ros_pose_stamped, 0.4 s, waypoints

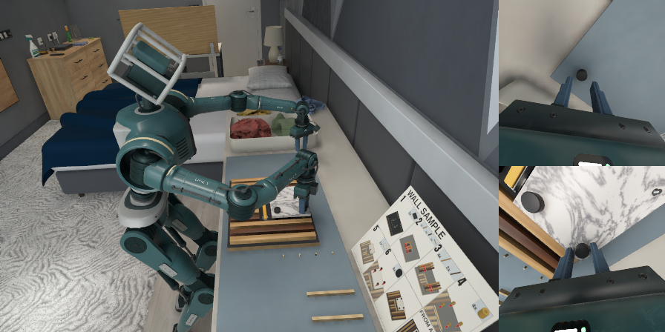R 556 -133 76, 0 0 -100, 48 88 0, 32. L 626 330 70, 0 0 -100, -87 -49 0, 33. Base. Camera 358 -1075 858, 0 85 -53, 100 -4 -5
right_pose: {position: {x: 0.5564, y: -0.1331, z: 0.0761}, orientation: {x: 0.247, y: 0.969, z: -0.001, w: 0.001}}
right_gripper: {position: 0.0320}
left_pose: {position: {x: 0.6259, y: 0.3304, z: 0.0701}, orientation: {x: -0.864, y: 0.504, z: -0.001, w: 0.001}}
left_gripper: {position: 0.0335}
base: {forward: 0.0000, left: 0.0000, turn_left: 0.000}

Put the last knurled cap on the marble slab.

right_pose: {position: {x: 0.5562, y: -0.1329, z: 0.0767}, orientation: {x: -0.212, y: 0.977, z: -0.001, w: -0.002}}
left_pose: {position: {x: 0.6261, y: 0.3305, z: 0.0701}, orientation: {x: -0.864, y: 0.504, z: -0.001, w: 0.001}}
base: {forward: 0.0000, left: -0.0002, turn_left: 0.000}
